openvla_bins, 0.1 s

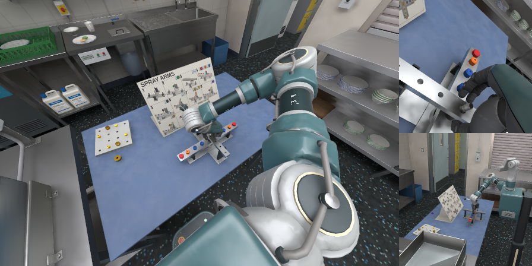R 56 12 669, 0 59 81, 81 -47 34, 35, tips 15 21 124, 23 71 126, 5 71 126, -10 42 60, -21 39 55. Base. Head -35 54. Camera 652, 0 -58 -81

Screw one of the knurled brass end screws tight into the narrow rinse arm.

127 127 127 128 128 128 91 128 129 128 128 128 128 128 128 128 128 128 129 128 128 129 128 128 128 128 128
